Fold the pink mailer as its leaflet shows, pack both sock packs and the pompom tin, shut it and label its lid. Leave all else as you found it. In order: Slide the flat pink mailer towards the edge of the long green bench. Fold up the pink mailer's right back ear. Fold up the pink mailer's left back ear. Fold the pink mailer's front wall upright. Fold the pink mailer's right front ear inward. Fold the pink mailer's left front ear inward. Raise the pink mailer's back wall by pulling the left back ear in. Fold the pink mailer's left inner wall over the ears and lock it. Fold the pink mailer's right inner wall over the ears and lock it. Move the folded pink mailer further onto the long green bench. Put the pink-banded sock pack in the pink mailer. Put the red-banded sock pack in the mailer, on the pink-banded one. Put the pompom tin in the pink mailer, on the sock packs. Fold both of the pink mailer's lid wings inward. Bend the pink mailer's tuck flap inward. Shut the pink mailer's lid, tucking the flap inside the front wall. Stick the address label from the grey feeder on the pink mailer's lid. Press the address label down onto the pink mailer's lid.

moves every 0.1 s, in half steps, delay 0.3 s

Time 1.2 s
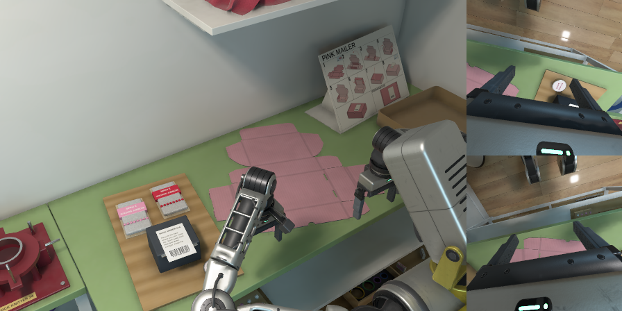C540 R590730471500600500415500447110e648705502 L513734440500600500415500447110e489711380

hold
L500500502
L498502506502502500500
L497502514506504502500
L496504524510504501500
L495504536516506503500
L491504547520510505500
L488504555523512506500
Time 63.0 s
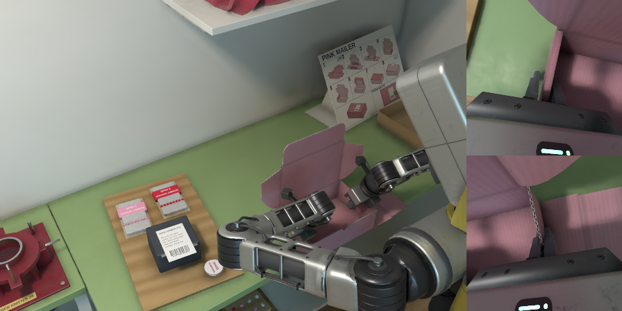C540 R587767509477590536584500554003e668698502 L536765476471590533585508553019e501697411

L494522504
L492526507
L492526507
hold
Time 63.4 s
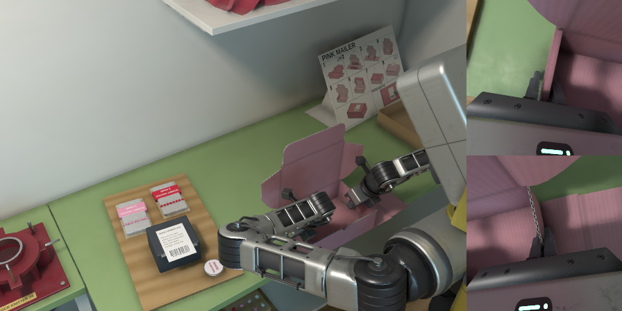C540 R587767509477590536584500554003e668698502 L536765477471590533585509552018e501697411

hold
hold
hold
L495512514512498497500
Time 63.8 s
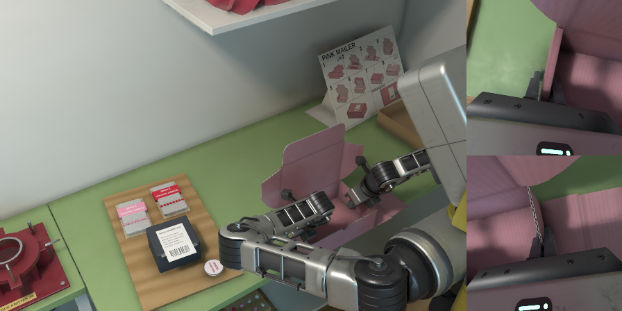C540 R587767509477590536584500554003e668698502 L536766476472591531585509552018e501697411

R506520502502498500527 L497506518515498489482
L495504516514498493500
hold
R504516504
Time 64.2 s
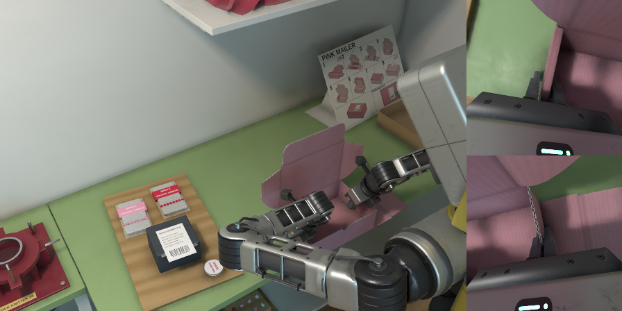C540 R587767510477590536585500553003e668698502 L537766477474591533585506552018e501697411

R504510502
R506474500
R508434495
R506404496504500506500e520456505
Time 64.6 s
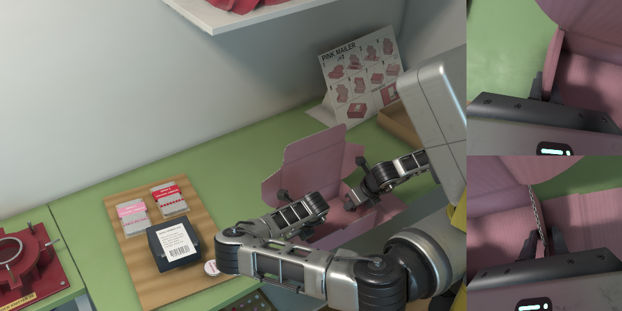C540 R587767509477591536584500554030e668698502 L537766478478591536585500552009e500698409

R504404496506500506500e516452505
R501414518506500504500
R497430544506502504470 L496508506
R491458573506502504500 L496512506
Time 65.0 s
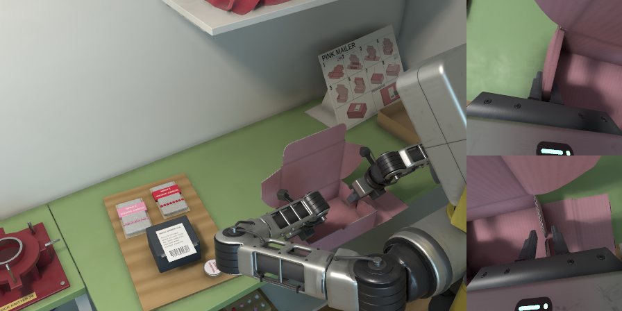C540 R589755508476590537584500554030e672692503 L537766478478591536585500552009e500698408

R484486589506500504500 L496516506
R478500590
R477502578 L496518506
R483502547
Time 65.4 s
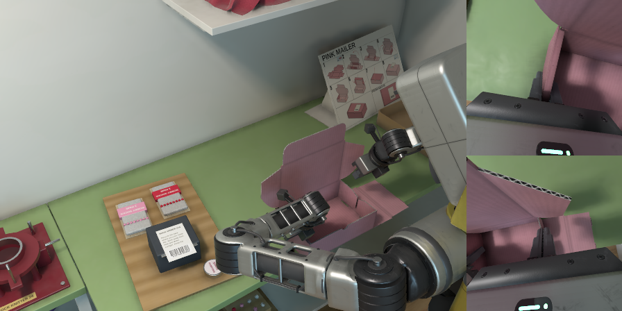C540 R588739517474587542585500553000e674686503 L537766478478591535585500552009e500698409

R499500518
R541496515
R579494519e579488478
R595508505492500507500e596486467
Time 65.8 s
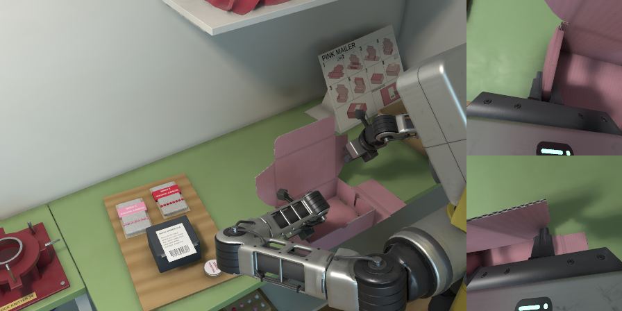C540 R585739532473586543584500554000e671686504 L537766478478591536584500554009e500698409

R591526484483498511500e599494457
R588536470477496514500
R584538462475496516500
R583540460475496516500
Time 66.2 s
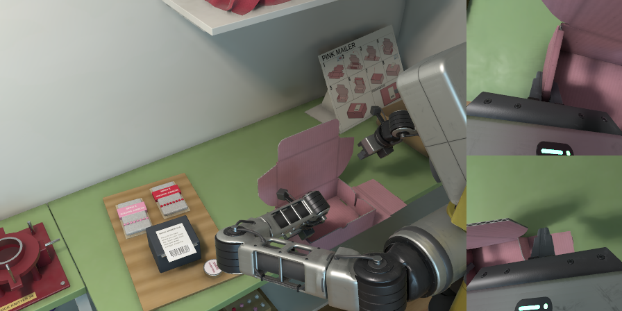C540 R596738535472586543584501554000e685684500 L537766479478591536585500553009e500698409

R583542460473496516500
R583542460473496514500
R582542462475496514500
R576550467475496516500
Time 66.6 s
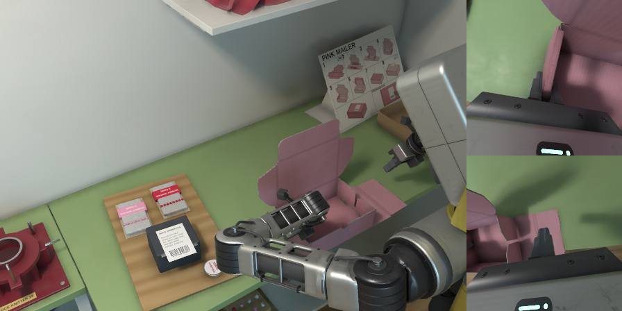C540 R618746526460588525581522554000e705684487 L537766479478591536585500553009e500698409

R564560471473494516500
R537578483475494514500
R504588494479496512500
R461574489
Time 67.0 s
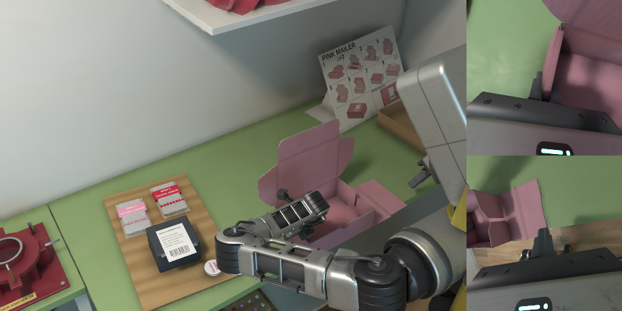C540 R636756518449586507576542550000e717681475 L537766479478591536585500553009e500698409

R432540481
R439480484502502502500
R459424493504504504500
R461402491506506506500
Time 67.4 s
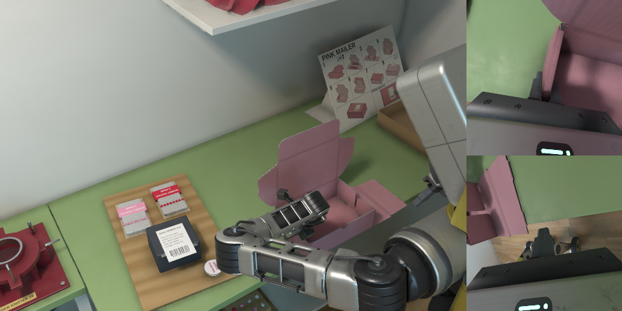C540 R637773515442581493571555545000e712686480 L537766479478591536585500553009e500698409

R447404484508506505500
R441416482510504501500
R439424486512504497500
R437434492512504495500
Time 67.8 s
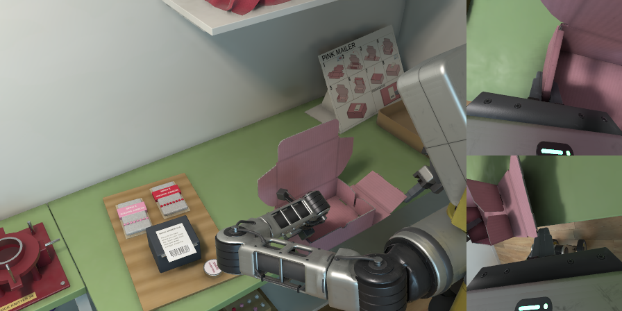C540 R627761512440580497571555544000e713684479 L536766478477591535584500554009e500698409

R438444498511504491500e467498538
R434458503511502485500e450496554
R434470505513500483500
R456484505509500487500
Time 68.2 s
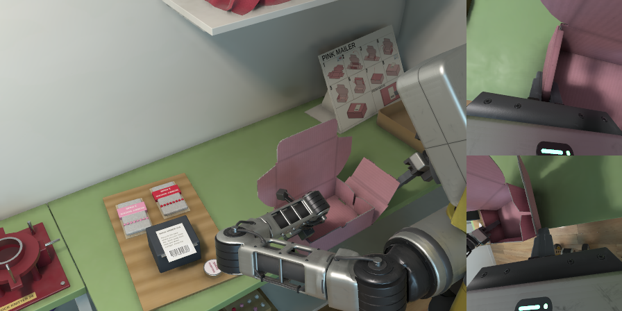C540 R617746509441580505573551546000e712682480 L536766478477591535584500555009e500698409

hold
hold
hold
hold
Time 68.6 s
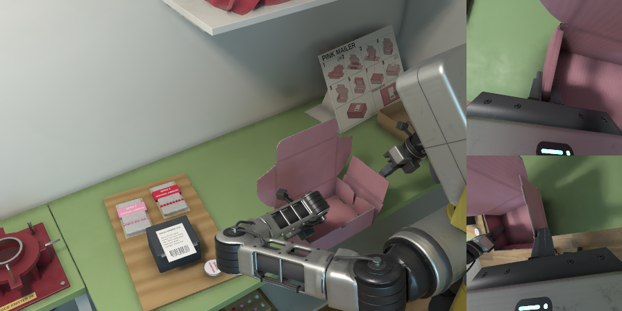C540 R603738509450586513578538549000e701682491 L536766478477591536584500554009e500698409

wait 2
R498502502
hold
R498504502
hold
R498502502
hold
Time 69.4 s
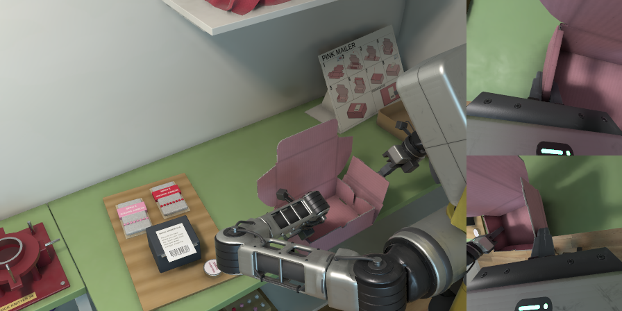C540 R603737509450586513578538549000e701682491 L536766478477591536584500554009e500698409

R482498507502500494510
R457496519509498485500
R443496514515498479517
R445502492516500475500
R457508481518500471520
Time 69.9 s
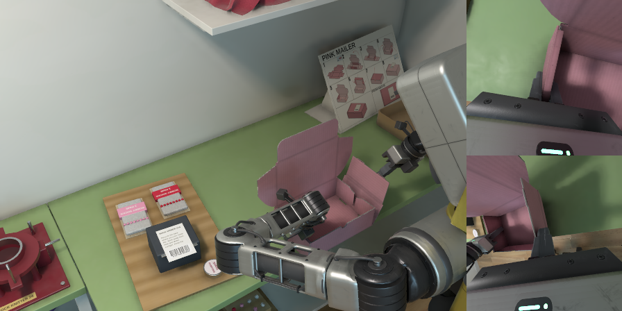C540 R603738509451586514579537549000e699682492 L536766479477591536584500554009e500698409

R469518482518500469500e408486532
R477524488514500477513e425492519 Le502502502
R483532491509500487500
R490538495504500494505
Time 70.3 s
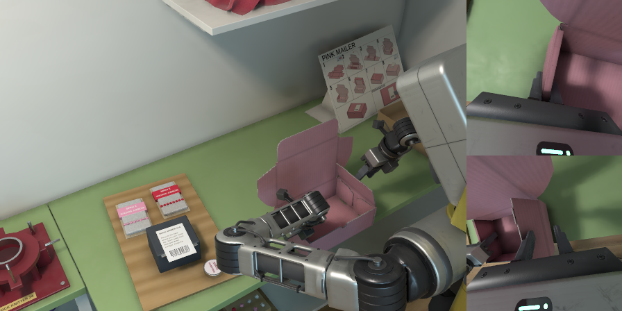C540 R591738509469592524583514554044e680681502 L536766479478591536584500554009e500698409

R494542496
R496540498
R498538498498500500500
R494536498498500500496
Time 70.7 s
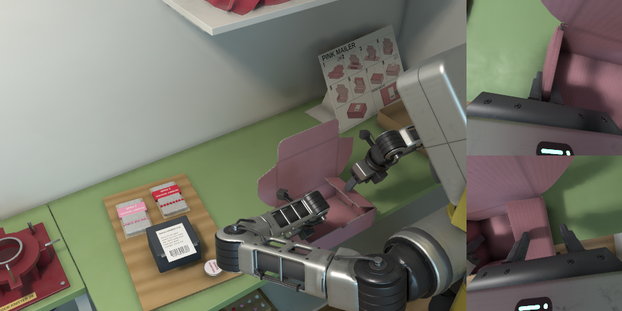C540 R588742507479592532584500554061e668682505 L536766479477591536584500554009e500697409

R490536499
R490536501500500498490
R494536504
R501534508500500500491
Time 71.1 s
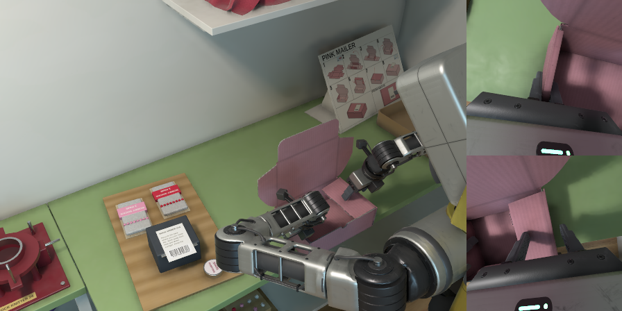C540 R586751506479593531584501554058e666686505 L536766479478591536585500553009e500697409

R505530512
R505530514504500502500
R499534518510500505500
R500530522510500505491
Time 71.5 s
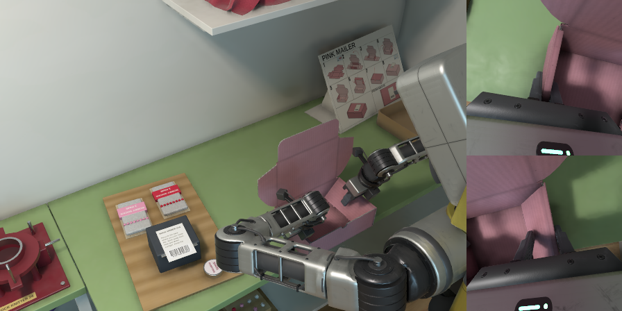C540 R585758506479593531584500554040e664689504 L536766479478591536585500553009e500697409

R504514524e508500499
R510502521500502502469e512494499
R507500518496502506500e522494498
R507498512497502508500
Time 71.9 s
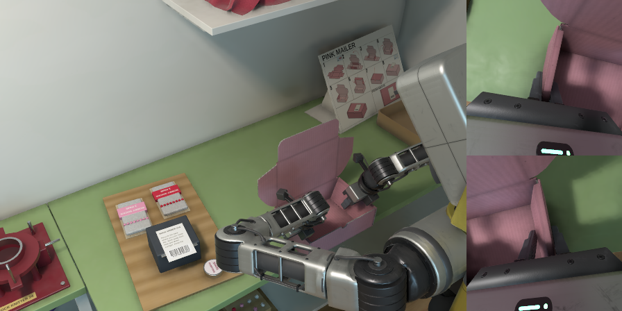C540 R585764509476590536584501555031e665693504 L536766479478591536585500553009e500697409

R505498510498502506500
R505498508
R505498508504500496500
R505496510505500492500
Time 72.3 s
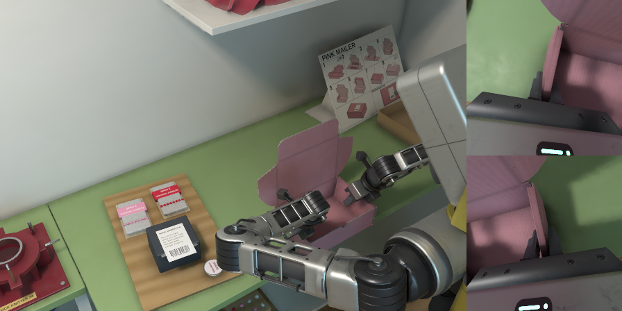C540 R586764511472590533584507554015e669692503 L537766479477591536584500554009e500697410

R505496510505502492500
R505496510506502496500
hold
hold
